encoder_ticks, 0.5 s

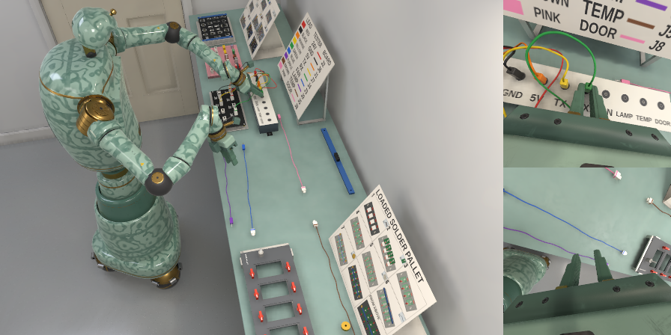R joints 60 50 -50 112 100 -131 57, 500 -307 172, 28 -18 -94, 55 -77 31, 26. L joints 87 26 -109 70 55 -50 89, 696 191 75, 69 2 -72, 2 -100 -1, 11. Torso joints 346. Base. Camera 423 -1547 1448, 8 68 -73, 98 -17 -5
2731,2621,1477,3325,3188,553,2698,26,3034,2342,810,2841,2669,1479,3062,11,346,0,0,2048

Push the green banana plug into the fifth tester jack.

2733,2619,1476,3321,3189,552,2698,26,3015,2331,810,2814,2657,1498,3056,0,345,0,0,2048
